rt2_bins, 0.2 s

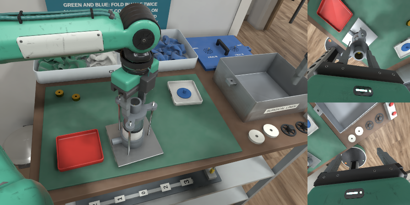R 570 -220 259, 0 0 -100, 0 -100 0, 110. L 460 242 176, 0 -1 -100, 86 -50 0, 50. Base. Camera 77 190 591, 70 1 -72, 13 -98 12

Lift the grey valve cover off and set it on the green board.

0 128 128 128 128 128 128 0 128 128 128 128 128 128 232 128 128 128
